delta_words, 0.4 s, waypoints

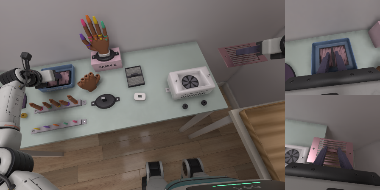R 444 470 425, -11 82 56, 98 0 19, 43. L -466 607 388, -10 82 56, 98 0 19, 24. Camera 642, -1 91 42, 100 2 0

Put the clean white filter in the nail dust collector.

R right 0 close 10 L right 12 up 83 away 2 tipaway 0
